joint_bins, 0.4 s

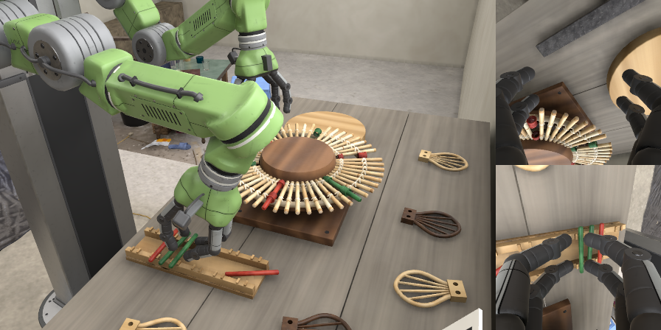R joints -2 27 48 13 113 149 -71, 529 -204 72, -42 -10 -90, -89 -16 43, 13, tips 18 -15 146, 18 14 146, -18 14 147, -18 -14 147. L joints 1 -30 55 98 120 152 10, 415 190 105, 15 -6 -99, 30 96 -1, 99, tips 18 58 147, 18 -57 147, -18 -58 147, -18 57 146. Torso joints 715. Base. Camera 929 -579 537, -50 69 -52, 82 57 -4

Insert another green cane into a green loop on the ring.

129 132 118 127 130 127 130 26 128 128 128 128 128 128 128 128 128 128 128 128 128 128 128 128 128 128 128 201 128 128 128 128 128 128 128 128 128 128 128 128 128 128 128 128
